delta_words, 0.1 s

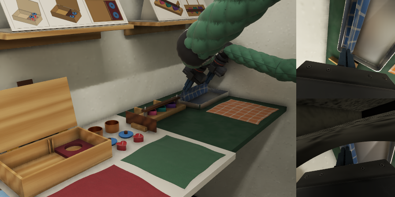R 322 393 1577, -38 86 33, 65 50 -57, 2. L 185 393 1419, -38 86 34, 65 51 -57, 2. Camera 475, -1 30 95, 100 2 0

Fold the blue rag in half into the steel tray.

R right 18 down 23 near 16 tipnear 1 close 2 L right 18 down 22 near 16 tipnear 1 tipright 1 close 2
